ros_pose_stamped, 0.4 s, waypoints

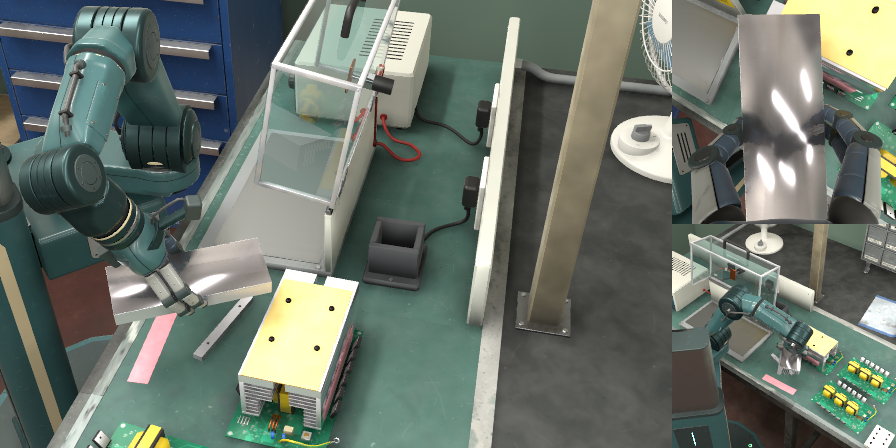R 76 -369 141, 51 0 -86, -24 -96 -14, 67, tips 0 -41 122, 10 40 123, -10 39 123. Camera -170 -1097 838, 42 65 -63, 84 -53 1
pose: {position: {x: 0.0765, y: -0.3693, z: 0.1407}, orientation: {x: -0.955, y: 0.138, z: -0.259, w: 0.035}}
gripper: {position: 0.0665}
thumb: {thumb_x: 0.0000, thumb_y: -0.0414, thumb_z: 0.1222}
index: {index_x: 0.0097, index_y: 0.0399, index_z: 0.1229}
middle: {middle_x: -0.0097, middle_y: 0.0393, middle_z: 0.1230}

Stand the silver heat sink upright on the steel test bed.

pose: {position: {x: 0.1392, y: -0.2457, z: 0.1092}, orientation: {x: -0.952, y: 0.114, z: -0.259, w: 0.115}}
gripper: {position: 0.0516}
thumb: {thumb_x: 0.0000, thumb_y: -0.0068, thumb_z: 0.1142}
index: {index_x: 0.0097, index_y: 0.0092, index_z: 0.1169}
middle: {middle_x: -0.0097, middle_y: 0.0085, middle_z: 0.1170}
